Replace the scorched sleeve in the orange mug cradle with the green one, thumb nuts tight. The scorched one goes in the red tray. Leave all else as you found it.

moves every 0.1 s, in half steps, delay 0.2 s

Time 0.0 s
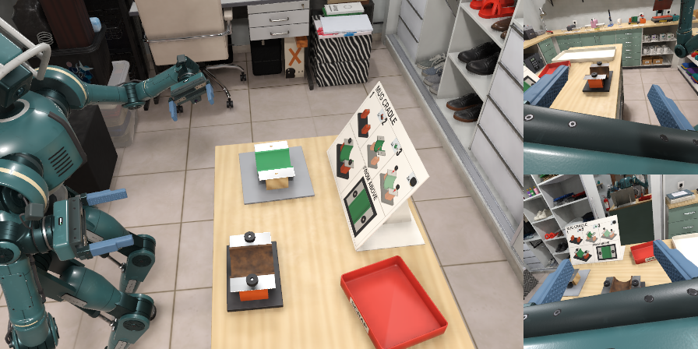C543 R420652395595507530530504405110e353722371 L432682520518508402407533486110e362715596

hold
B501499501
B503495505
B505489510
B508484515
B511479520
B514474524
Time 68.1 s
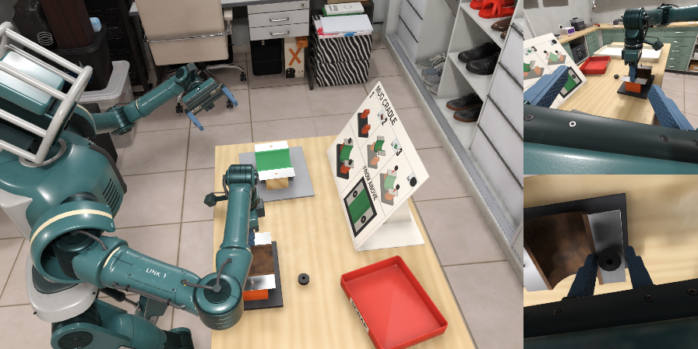C543 R470726437500600500494500600039e462678362 L452682511550508414417533454110e359714559

R500500500500618500500
R500500500500620500500
R500500500499620502500
R500500500499620502500
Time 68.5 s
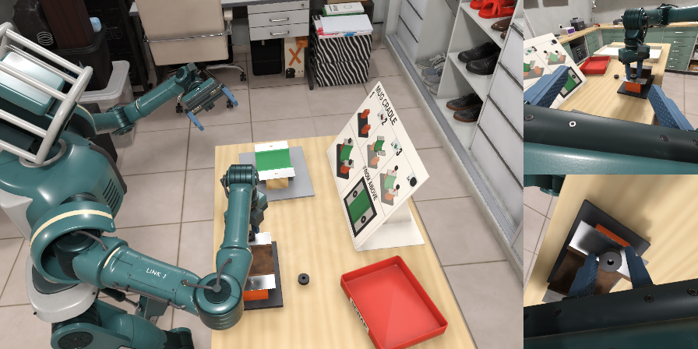C543 R470727437500600500572500569039e462679362 L452682511550508414417533454110e359715559

R500500500500618500500e500496500
R500500500500618500500
R500500500500618500500
R500500500499618502500
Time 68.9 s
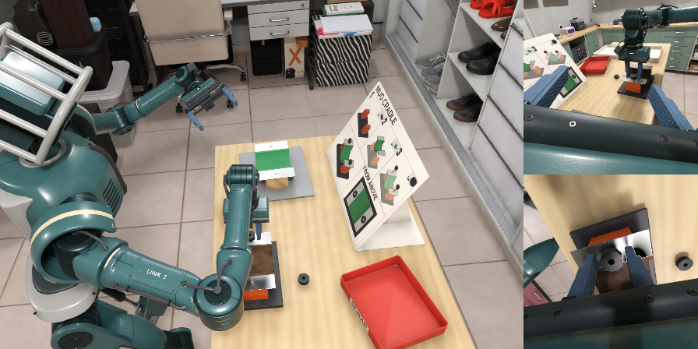C543 R470727437500600500599500489039e462679362 L452682511550508414417533454110e359715559

R500500500499618502500
R500500500499620502500
R500500500497620501500e501496498
R500500500497620501500
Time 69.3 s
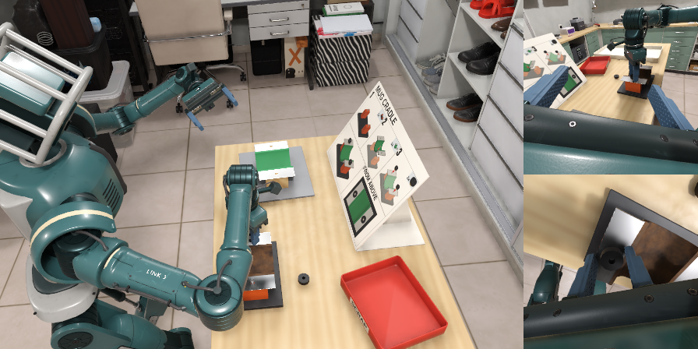C543 R470727437500600501557501418039e462680362 L452682511550508414417533454110e359715559

R500500500500620500500
R500500500500620500500
R500500500500620500500
R502500501499612502500
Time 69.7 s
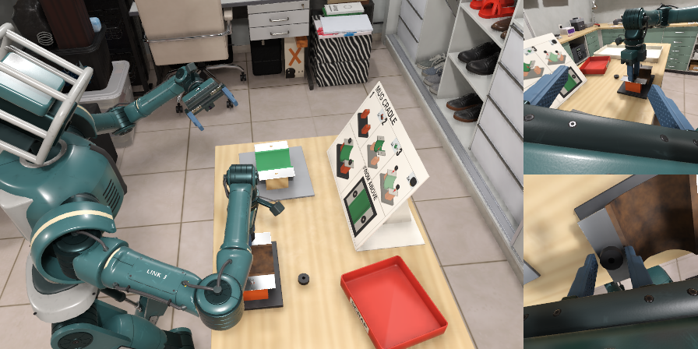C543 R470727437500600500475500403039e462680362 L452682511550508414417533454110e359715559

R500500500499572502500
hold
R500500500500504500500
hold
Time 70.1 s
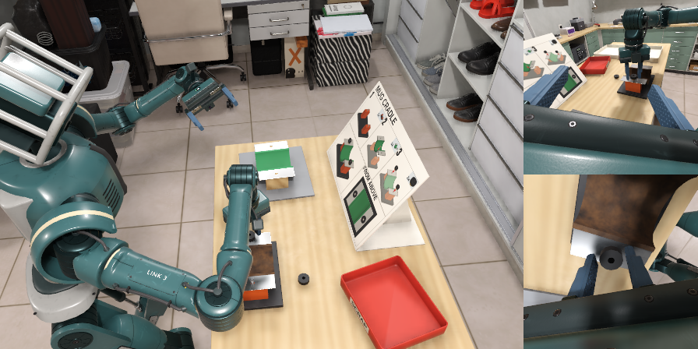C543 R471726437500600500416500445039e462681362 L452682511550508414417533454110e359715559

R500500500500500500461
hold
hold
hold
